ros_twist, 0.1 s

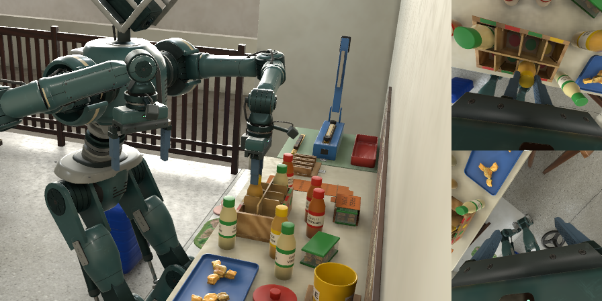R 359 -311 259, -1 -1 -100, -35 -94 1, 110. L 476 16 139, 0 0 -100, 27 -96 0, 28. Base. Camera 1101 -1166 703, -49 80 -35, 84 54 5

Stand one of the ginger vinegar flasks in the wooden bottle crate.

right_twist: {linear: {x: 0.000, y: 0.000, z: 0.000}, angular: {x: 0.00, y: 0.00, z: 0.00}}
right_gripper: {position: 0.110}
left_twist: {linear: {x: -0.001, y: -0.001, z: -0.003}, angular: {x: 0.00, y: 0.00, z: 0.00}}
left_gripper: {position: 0.039}
cmd_vel: {linear: {x: 0.000, y: 0.000}, angular: {z: 0.00}}
